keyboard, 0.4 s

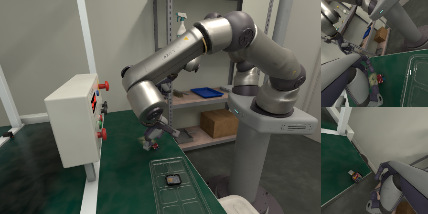R 6 275 854, 6 100 3, -63 2 78, 13, tips 17 26 114, 25 76 114, 6 36 98, -11 30 88. L -38 321 495, -30 93 19, -40 5 -91, 15, tips 17 -26 114, 26 -77 114, 5 -37 98, -11 -31 88. Camera 348, -1 35 94, 100 3 0

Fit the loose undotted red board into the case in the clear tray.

L> d1 f18 w3 l1
